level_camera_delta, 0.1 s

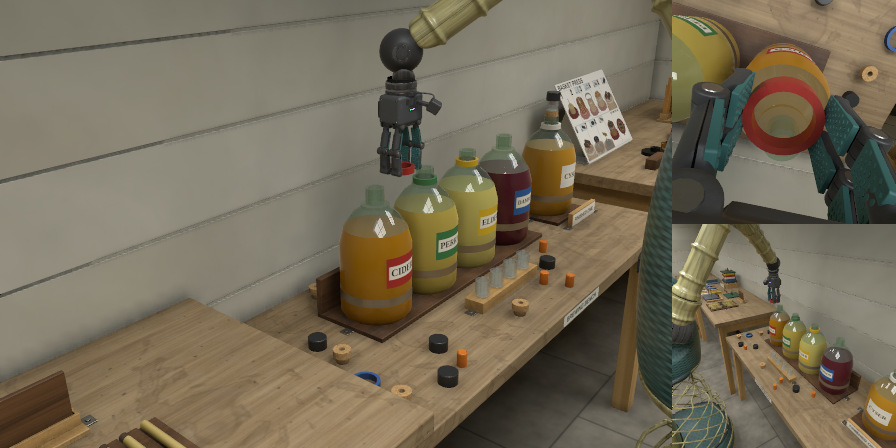R 124 398 1368, 0 100 0, -67 0 -74, 55. Base. Camera 770, -1 36 93, 100 3 0

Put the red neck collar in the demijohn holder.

R462497519500500500490 B500500500
